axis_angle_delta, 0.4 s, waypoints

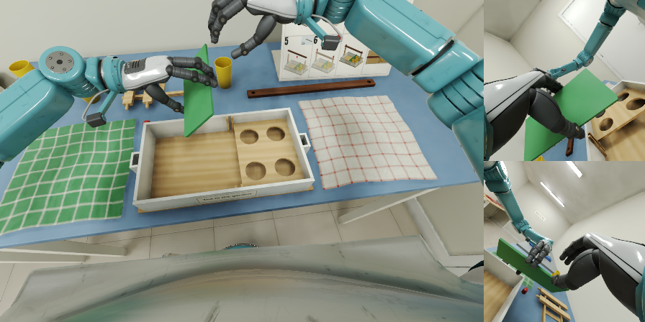R 530 -7 266, -3 70 -71, -4 71 70, 37, tips 15 21 125, 21 73 125, 4 73 126. L 473 68 189, 4 -69 -72, -4 72 -70, 90, tips 15 4 124, 21 -101 125, 4 -100 125. Base. Camera 146 -5 488, 47 -4 -88, -8 -100 0

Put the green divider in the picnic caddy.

right position: -0.1 2.1 -2.0; rotation: 0.16 0.98 -0.09 0.4; gripper: 3.8; thumb: 0.0 -0.1 0.0; index: 0.0 0.0 0.0; middle: 0.0 0.0 0.0
left position: -0.2 -0.2 0.2; rotation: -0.92 -0.01 -0.39 1.1; gripper: 7.5; thumb: 0.1 -2.3 0.2; index: -0.1 1.5 0.3; middle: 0.0 0.7 0.0
base: 0.0 0.0 0.0
